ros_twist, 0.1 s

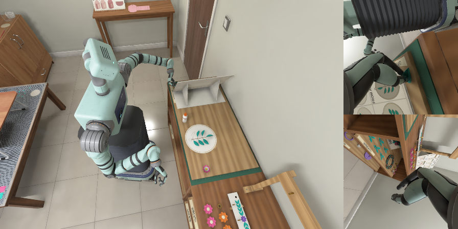R 334 -345 62, -27 -72 -64, 95 -30 -7, 7, tips 13 26 104, 13 53 105, 5 37 62. L 382 488 22, 68 -33 -65, 47 88 4, 0, tips 13 -35 104, 14 -45 105, 5 -37 62. Base. Camera 410 -517 1065, -3 55 -83, 100 7 1

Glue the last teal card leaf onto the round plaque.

right_twist: {linear: {x: 0.000, y: 0.000, z: 0.000}, angular: {x: 0.00, y: 0.00, z: 0.00}}
right_gripper: {position: 0.007}
right_thumb: {thumb_x: 0.000, thumb_y: 0.000, thumb_z: 0.000}
right_index: {index_x: 0.000, index_y: 0.000, index_z: 0.000}
right_middle: {middle_x: 0.000, middle_y: 0.000, middle_z: 0.000}
left_twist: {linear: {x: -0.002, y: -0.001, z: 0.005}, angular: {x: 0.00, y: 0.00, z: 0.00}}
left_gripper: {position: 0.000}
left_thumb: {thumb_x: 0.005, thumb_y: -0.014, thumb_z: -0.004}
left_index: {index_x: 0.000, index_y: 0.000, index_z: 0.000}
left_middle: {middle_x: 0.000, middle_y: 0.000, middle_z: -0.013}
cmd_vel: {linear: {x: 0.000, y: 0.000}, angular: {z: 0.00}}
